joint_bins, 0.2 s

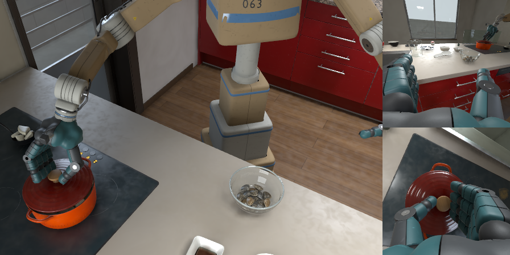R joints 17 61 60 -138 65 -84, 515 -794 158, 31 -39 -87, -44 -87 23, 33, tips 0 -38 180, 43 21 184, 14 21 184, -14 21 184, -43 21 184. L joints 39 30 14 118 -87 -27, 638 278 141, 45 -89 -7, -89 -45 5, 156, tips 0 97 180, 43 -93 183, 14 -93 183, -14 -93 183, -43 -93 183. Torso joints 666. Camera 1299 -544 971, -73 16 -67, 22 98 0

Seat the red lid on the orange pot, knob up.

129 126 125 126 126 127 29 128 128 128 128 128 128 128 128 128 128 128 128 128 128 128 128 128 128 128 128 128 255 128 128 128 128 128 128 128 128 128 128 128 128 128 128 128 128
